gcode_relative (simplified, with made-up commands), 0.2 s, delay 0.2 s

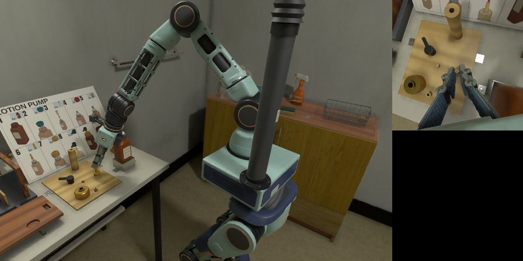R 483 346 66, 35 27 -90, 61 -79 0, 11. Camera -319 672 622, 59 -67 -45, -73 -68 4

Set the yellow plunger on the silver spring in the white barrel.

G91 G1 X-1.1 Y-4.7 Z23.7 A0.0 B0.0 C-0.4 S8.3
